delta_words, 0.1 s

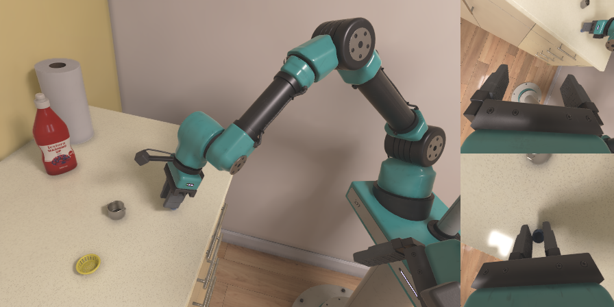R -90 528 505, -34 93 -15, -39 0 92, 22. L 211 323 166, -58 78 23, -2 -30 95, 94. Camera 567, 6 60 80, 99 -11 0

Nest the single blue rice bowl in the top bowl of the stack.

R right 0 tipaway 0 open 16
